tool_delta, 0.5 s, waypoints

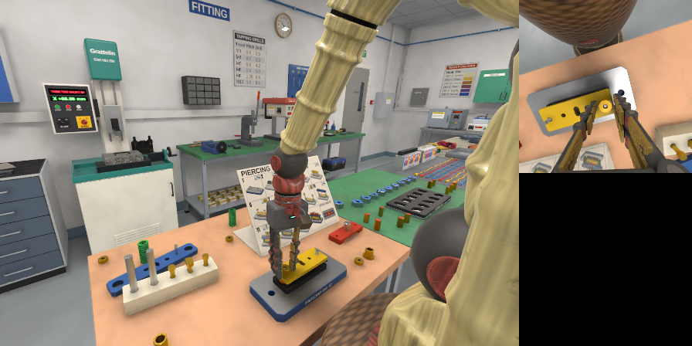R 69 406 508, 0 100 -1, -92 0 -39, 34. Base. Camera 496, 0 29 96, 100 -1 0

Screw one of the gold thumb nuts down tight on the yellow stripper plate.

R500500500500501372500 B500500500
